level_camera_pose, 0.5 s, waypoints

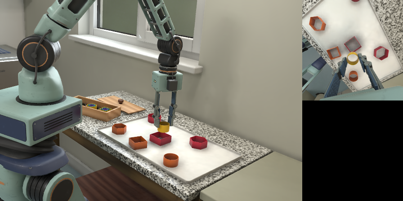R 76 448 1158, 0 100 -1, 91 0 41, 44. Base. Camera 557, 2 31 95, 100 -6 0
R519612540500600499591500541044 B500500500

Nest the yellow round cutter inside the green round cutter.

R483612573500600500593500538039
